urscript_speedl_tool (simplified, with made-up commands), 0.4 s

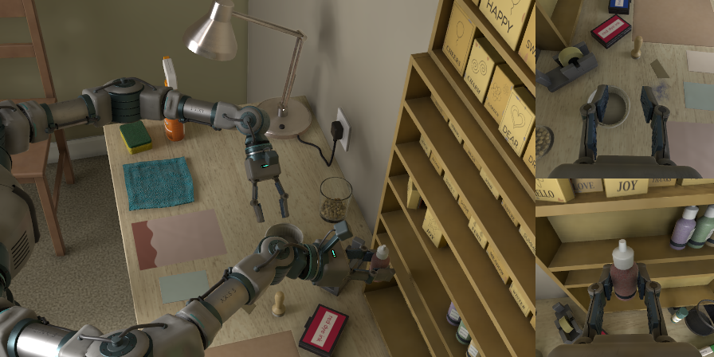R 240 1054 818, 94 29 20, 21 1 -98, 30. L 48 1239 1101, 22 64 -74, -96 0 -29, 46. Base. Camera 1374, 2 71 70, 100 -3 0

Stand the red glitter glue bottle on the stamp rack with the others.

right: speedl(in_tool([0.012, 0.000, 0.016, 0.00, 0.00, 0.00]), a=5)
right: rq_move(189)
left: speedl(in_tool([0.000, 0.000, 0.000, 0.00, 0.00, 0.00]), a=5)
left: rq_move(132)
set_base([0.000, 0.000, 0.000])
